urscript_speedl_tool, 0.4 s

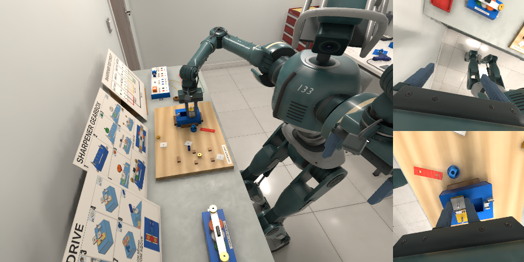R -53 624 834, 1 100 -1, -99 0 -15, 29. L 300 372 266, 0 100 0, -29 0 96, 110. Base. Camera 706, -3 67 74, 100 5 0

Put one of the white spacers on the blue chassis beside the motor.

speedl(in_tool([0.000, -0.001, -0.001, 0.00, 0.00, 0.00]), a=5) # right
rq_move(154) # right
speedl(in_tool([0.000, 0.000, 0.000, 0.00, 0.00, 0.00]), a=5) # left
rq_move(0) # left
set_base([0.000, 0.000, 0.000])
